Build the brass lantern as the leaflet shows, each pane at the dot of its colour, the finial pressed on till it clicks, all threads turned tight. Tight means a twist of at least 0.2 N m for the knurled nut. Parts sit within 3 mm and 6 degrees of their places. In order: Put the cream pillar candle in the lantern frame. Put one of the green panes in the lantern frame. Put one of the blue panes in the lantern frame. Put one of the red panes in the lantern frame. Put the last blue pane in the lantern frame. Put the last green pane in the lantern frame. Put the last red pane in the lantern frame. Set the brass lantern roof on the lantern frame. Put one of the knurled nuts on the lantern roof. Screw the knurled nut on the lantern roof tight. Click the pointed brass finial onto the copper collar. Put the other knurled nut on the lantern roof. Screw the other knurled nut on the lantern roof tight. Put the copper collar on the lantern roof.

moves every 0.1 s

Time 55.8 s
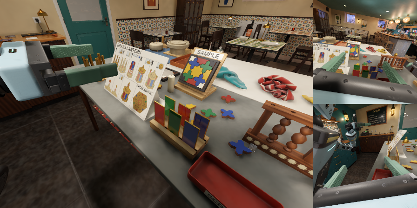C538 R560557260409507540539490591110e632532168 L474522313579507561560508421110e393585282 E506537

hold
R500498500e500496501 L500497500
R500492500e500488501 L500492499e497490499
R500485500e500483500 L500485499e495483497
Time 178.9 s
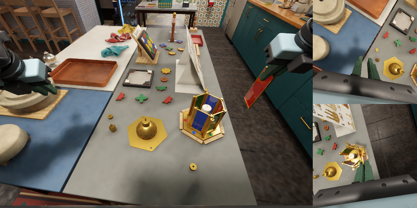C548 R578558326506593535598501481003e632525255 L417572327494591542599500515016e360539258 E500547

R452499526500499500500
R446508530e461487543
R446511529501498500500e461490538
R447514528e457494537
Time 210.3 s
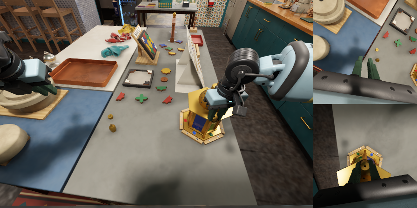C548 R554600319501600499400501497023e617537277 L417572327494591542599500515016e360539258 E500547

R500500500500555500500e501497499
R500500500500556500500
R501500500500555500500
R501500500501555500500e501498499
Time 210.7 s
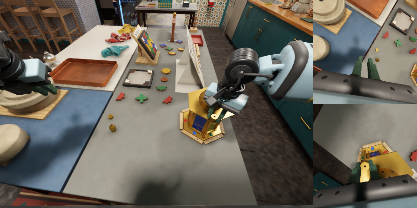C548 R553600319500600499424501565023e617537277 L417572327494591542599500515016e361539258 E500547

R501500500501555500500
R502500500500555500500
R502500499500556500500e502497498
R502500499501556500500
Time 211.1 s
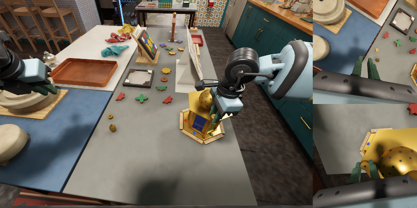C548 R553600319500600499509501600023e617536277 L417572327494591542599500515016e361539258 E500547

R502500499500555500500
R502500498500555500500e499497500
R502500498500555500500
R502500498500555500500
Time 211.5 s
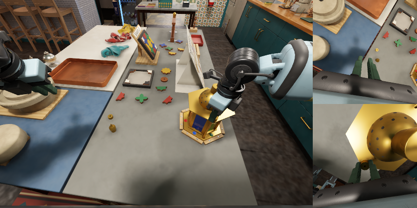C548 R553600319500600500580500560023e617535276 L417572327494591542599500515016e361539257 E500547

R501500497500556500500e499497500
R501500497500555500500
R501500497500555500500
R500500497499555500500e501497499
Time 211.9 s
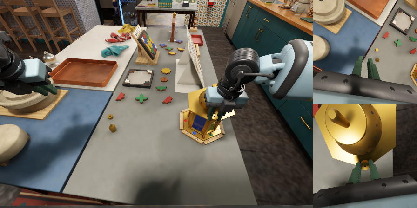C548 R554600319500600500598500479023e617534276 L417572327494591542599500515016e360539257 E500547

R500500497499554500500
R500500497500555501500
R499500497500555501500e499497500
R499500497500555501500
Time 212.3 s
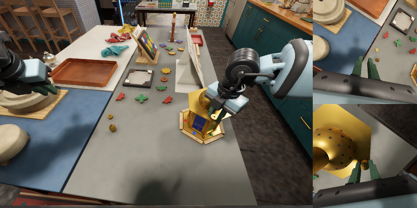C548 R554600319501600500549500413023e617533276 L417572327494591542599500515016e360539258 E500547

R499500498500555501500
R499500498500551501500e499497500
R499500498500532501500
hold
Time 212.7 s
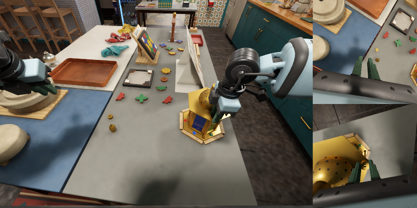C548 R554600319501600500482500402023e616532276 L417572327494591542599500515016e360539258 E500547

hold
hold
R499500499500500501512
hold
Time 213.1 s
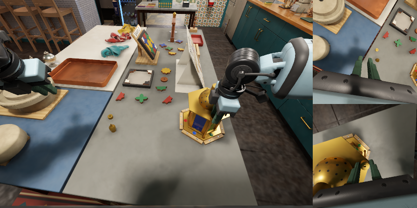C548 R554600319501600499481500402034e616532276 L417572327494591542599500515016e360539258 E500547

hold
hold
R500500500500487500500
R500500500500465500500
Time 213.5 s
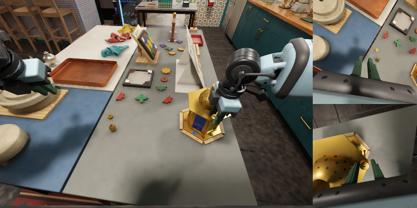C548 R554600318500600499489500401035e617532276 L417572327494591542599500515016e360539258 E500547

R500500500500450500500
R500501500500445500500e500501500
R500500500500445500500
R500499500500445500500
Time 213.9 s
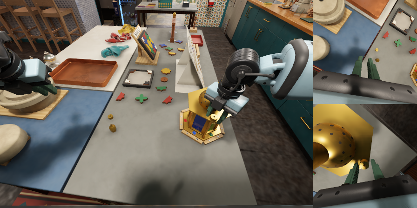C548 R554600319500600499563500423035e617533277 L417572327494591542599500515016e360539258 E500547

R500501500500445499500
R500500500500444500500e500499500
R500500500500444500500
R500500500500445500500
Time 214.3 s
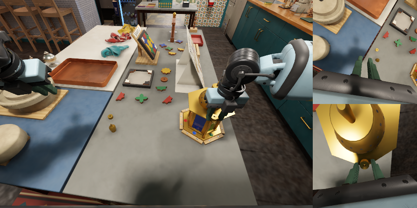C548 R554600319500600499600500507035e617534277 L417572327494591542599500515016e361539258 E500547

R500500500500445500500
R500500500500445500500e500501500
R500500500500445500500
R499500500500445500500
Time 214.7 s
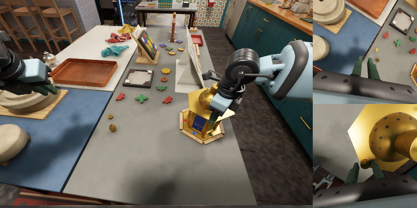C548 R554600319500600499561500579035e617535277 L417572327494591542599500515016e360539258 E500547

R500500500500445500500
R500500500500444500500e500500500
R500500500500445500500
R500500500500445500500
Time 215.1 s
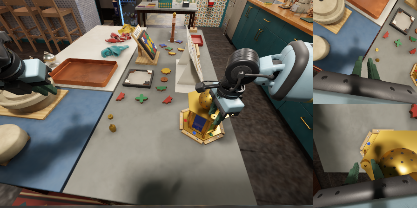C548 R554600319500600500481501598035e617536277 L417572327494591542599500515016e361539258 E500547

R500500500500445500500e500501500
R500500500500445500500
R500500500500445500500
R500500500500445500500e500501500
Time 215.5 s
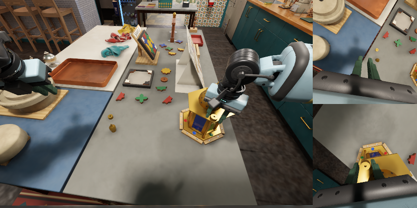C548 R554600319500600500414500551035e618537277 L417572327494591542599500515016e360539258 E500547

R500500500500445500500
R500500500500445500500
R500501500500446499500e499501501
R500500500500445499500
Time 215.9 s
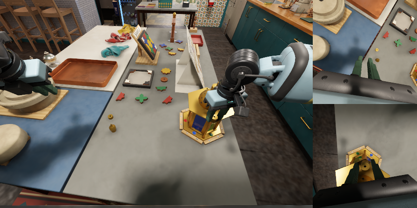C548 R554601319500600500405500470035e617538277 L417572327494591542599500515016e360539258 E500547

R500500500500457500465
R500500500500480500500
hold
hold
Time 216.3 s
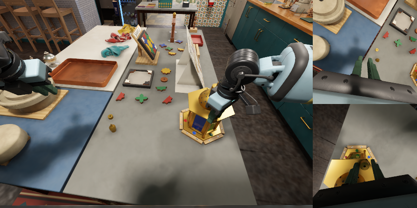C548 R554601319500600500417500444035e618539277 L417572327494591542599500515016e360539258 E500547

hold
hold
hold
hold
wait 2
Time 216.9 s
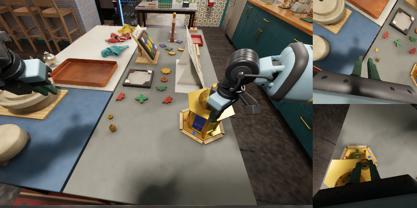C548 R554601319500600500417500444023e617539277 L417572327494591542599500515016e360539258 E500547

R500500500500523500500
R500500500500547500500e500497500
R500500500500554501500
R500500500500555501500
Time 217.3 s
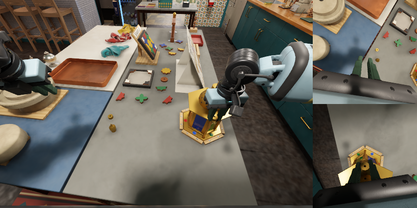C548 R554600319501600500400501497023e617538277 L417572327494591542599500515016e361539258 E500547

R500500500500555501500e499496500
R500500500500556501500
R501500500500555501500
R501500500500555500500
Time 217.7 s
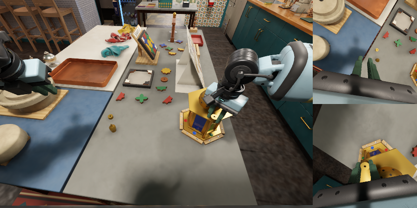C548 R553600319500600499439501579023e617537277 L417572327494591542599500515016e361539258 E500547

R501500500501556500500e501497499
R501500499501555500500
R502500499500555500500
R502500499500555500500e502497498
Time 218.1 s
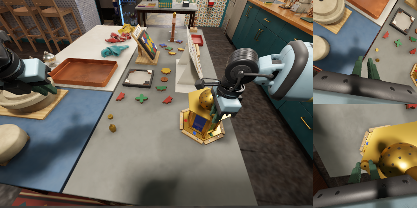C548 R553600319500600499508501600023e617536277 L417572327494591542599500515016e361539257 E500547

R502500499500556500500
R502500498500555500500
R501500498500555500500e502497498
R501500498500556500500
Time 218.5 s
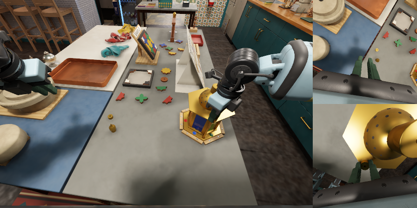C548 R553600319500600499586500551023e617535277 L417572327494591542599500515016e361539257 E500547

R501500498500556500500
R501500497500555500500e499497500
R501500497500554500500
R500500497500555500500
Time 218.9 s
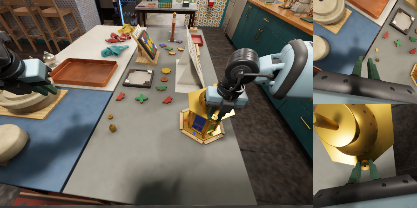C548 R554601319500600500595500469023e617534276 L417572327494591542599500515016e361539257 E500547

R500500497500555500500
R500500497500555500500e499496500
R500500497500555500500
R499500498500555501500
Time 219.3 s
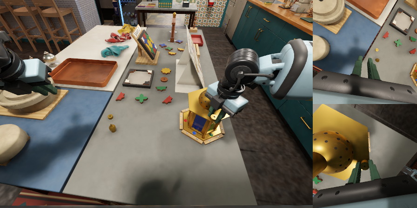C548 R554601319501600500540499408023e617533277 L417572327494591542599500515016e360539258 E500547

R499500498500555501500e499497500
R499500498500551501500
R499500498500532500500
R499500499500511500500
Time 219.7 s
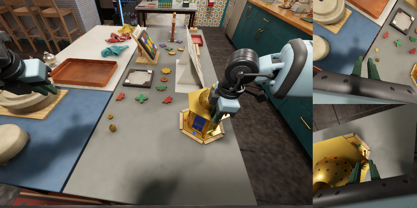C548 R554601319501600499484499401023e616533277 L417572327494591542599500515016e360539258 E500547

hold
hold
R499500499500501501512
hold
hold
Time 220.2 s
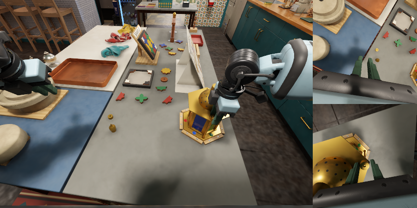C548 R554601319500600499482499402035e617533277 L417572327494591542599500515016e360539258 E500547

hold
R500500500500488500500
R500500500500467500500
R500500500500454500500e500500500
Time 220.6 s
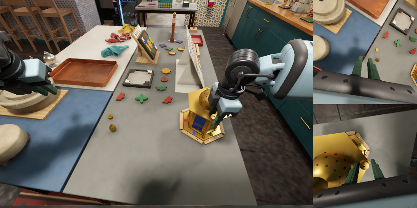C548 R554601319500600499505499400035e617533277 L417572327494591542599500515016e360539258 E500547

R500500500500450500500
R500500500500449500500
R501501500500449500500
R500500500500449500500e500500500
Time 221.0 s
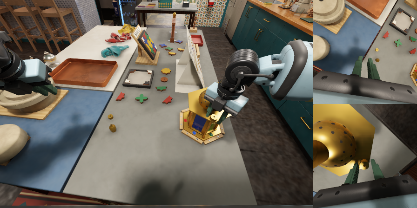C548 R554601319500600499567499425035e617535277 L417572327494591542599500515016e361539258 E500547

R500500500500449500500
R500500500501460500500
R500501500500481500500
hold
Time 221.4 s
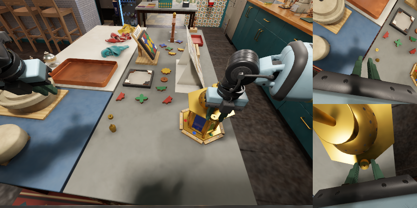C548 R554601319500600499598500481035e617535277 L417572327494591542599500515016e360539258 E500547

hold
R500500500500500500465
hold
hold
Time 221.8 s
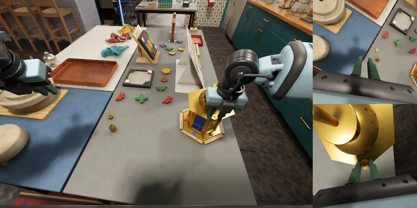C548 R554601319500600499598500482024e617535277 L417572327494591542599500515016e361539258 E500547

hold
hold
hold
R500500500500518500500
R500500500500535500500
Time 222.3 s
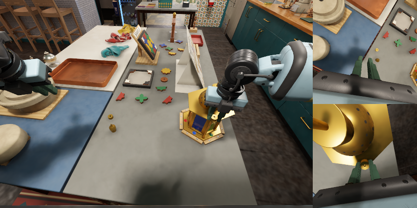C548 R554601319500600499596500472023e617535277 L417572327494591542599500515016e361539258 E500547

R501500500500541500500e499495500
R501500500500540500500
R501500500500525499500
hold
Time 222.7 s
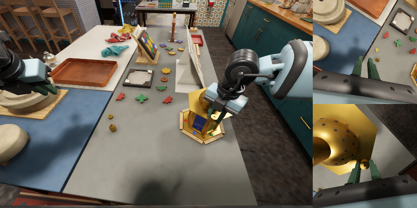C548 R553601319500600500570499428025e617533277 L417572327494591542599500515016e361539258 E500547

R501500499500502500500
hold
R501499499500503500500
R501499499500514500500
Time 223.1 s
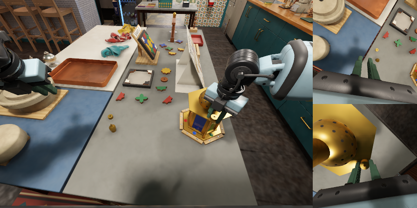C548 R553601319500600500566500425025e617533277 L417572327494591542599500515016e361539258 E500547

R501499500500523500500
R501500500500517500500
R501500499500506500500
hold
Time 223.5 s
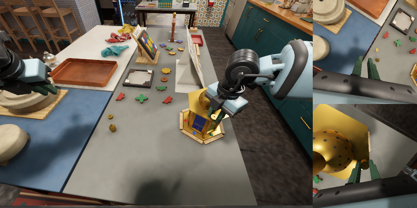C548 R553601319500600500550500413024e617534277 L417572327494591542599500515016e361539258 E500547

hold
R501500499499514500500
R501500499499525500500
R501500499500517500500
